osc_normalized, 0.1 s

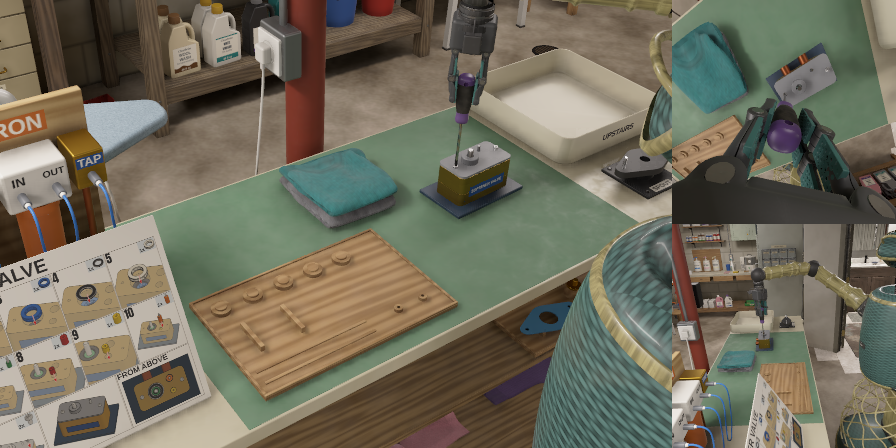R 729 -325 260, -1 3 -100, -76 -65 -1, 31. Base. Camera -243 816 1043, 61 -52 -60, -63 -77 3

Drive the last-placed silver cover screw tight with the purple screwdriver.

[0.000, 0.000, 0.000, 0.003, 0.001, -0.309, 0.61, 0.000, 0.000, 0.000]
